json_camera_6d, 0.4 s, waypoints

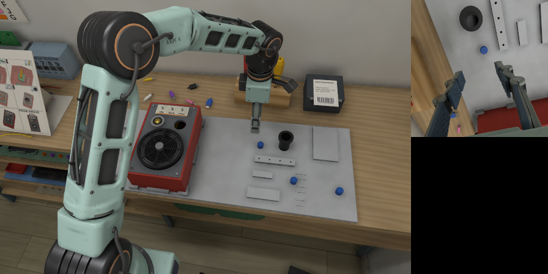R 150 -55 907, 9 57 82, -18 82 -54, 60. Base. Camera 862, -9 -56 -82
{"arm": {"position": [0.150, -0.055, 0.907], "rotation": [0.979, 0.101, -0.175, -0.182, 0.819, -0.545], "gripper": 0.060}, "base": [0.000, 0.000, 0.000]}

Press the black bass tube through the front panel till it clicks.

{"arm": {"position": [0.233, -0.029, 0.905], "rotation": [0.979, 0.101, -0.177, -0.183, 0.819, -0.544], "gripper": 0.060}, "base": [0.000, 0.000, 0.000]}
